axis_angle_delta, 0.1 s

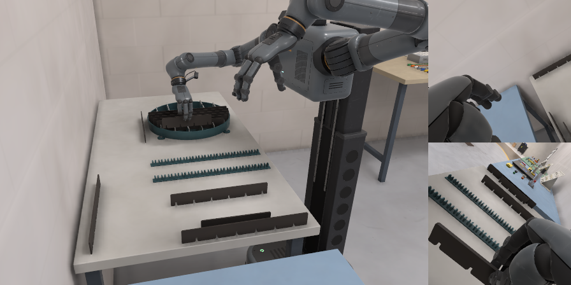R 477 -253 131, 1 6 -100, 5 100 6, 0, tips 16 40 123, 24 55 124, 6 54 124, -13 42 57. L 470 415 454, 0 1 -100, -100 -9 0, 96, tips 17 13 122, 29 -106 123, 6 -107 125, -18 -107 121. Base. Camera 850 1177 725, -29 -85 -44, -94 33 0

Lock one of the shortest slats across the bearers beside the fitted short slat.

right position: -3.1 -4.2 -0.1; rotation: -0.22 0.95 0.20 0.4; thumb: 0.4 2.5 -1.2; index: -0.1 -1.4 -0.6; middle: 0.0 -1.3 -0.7; ring: 0.0 -0.1 0.0
left position: 0.0 0.1 0.0; rotation: 0.61 -0.76 0.23 0.1
base: 0.0 0.0 0.0
